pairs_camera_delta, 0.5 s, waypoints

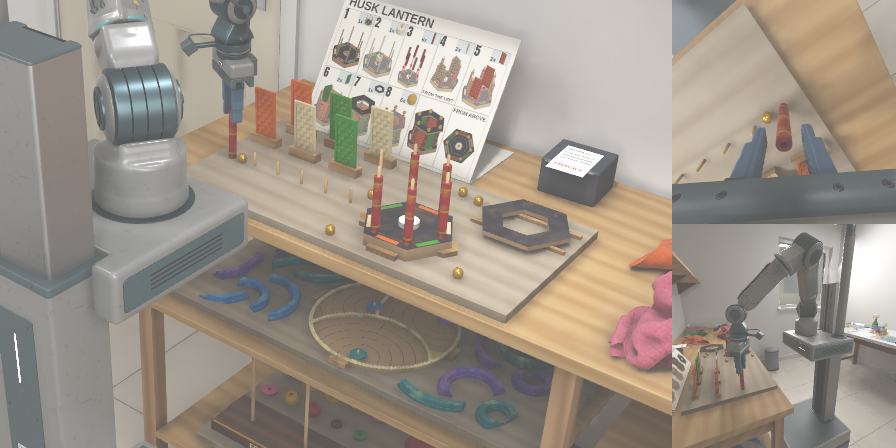R -203 -220 2203, -5 86 50, -41 -48 78, 36. Base. Camera 1027, 5 -87 -50

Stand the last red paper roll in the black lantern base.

position x=+0 y=-8 z=-5 grip=-27 | base forward=+0 left=+0 turn_left=+0.0
